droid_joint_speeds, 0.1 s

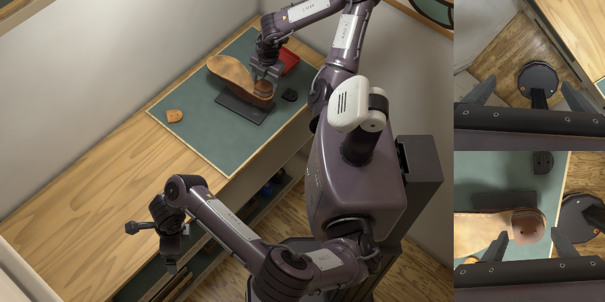R joints 29 133 -64 126 -48 15 44, 211 -514 185, 0 0 -100, -82 57 0, 72. L joints 139 26 -127 98 -72 41 154, 490 149 359, 0 0 -100, 0 -100 0, 110. Torso joints 776. Base. Camera 386 670 1669, -2 -52 -85, -100 2 1

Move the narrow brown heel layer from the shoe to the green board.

[-0.04, -0.13, -0.10, -0.06, 0.08, -0.11, -0.01, 0.60, 0.00, 0.01, 0.00, 0.00, 0.00, 0.00, 0.00, 0.00, 0.000, 0.000, 0.000, 0.00]
